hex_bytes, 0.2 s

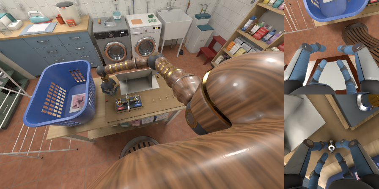R -304 805 529, 0 100 -1, -93 0 -37, 43, tips 0 -31 179, 31 0 179, 0 31 179, -31 0 179. L -585 351 16, 0 100 0, 67 0 74, 60, tips 0 40 178, 40 0 178, 0 -40 179, -40 0 178. Base. Head -28 58. Camera 1657, 0 85 52, 100 0 0

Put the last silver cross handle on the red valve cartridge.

7FE7FF81E8018047F0C918008148007E38007FD8007E68008158007FD7FE8037FE800800800B16800800800800800800800800800800800800800800800800800
